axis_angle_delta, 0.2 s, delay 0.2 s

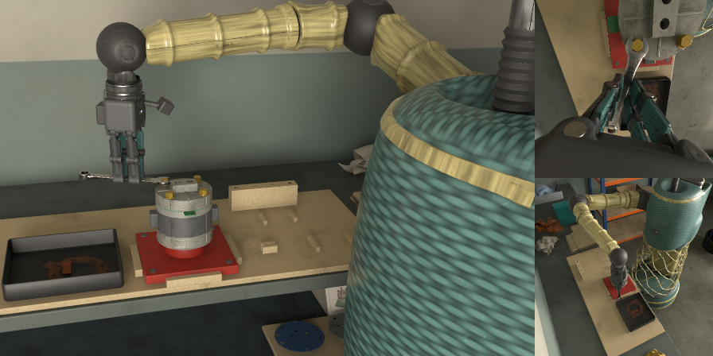R 730 57 179, 1 0 -100, -66 75 -1, 13. Base. Camera -247 658 642, 66 -65 -38, -69 -72 3

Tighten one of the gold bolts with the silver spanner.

position: 1.1 -1.6 0.1; rotation: 0.02 0.01 -1.00 15.5; gripper: 0.0
base: 0.0 0.0 0.0
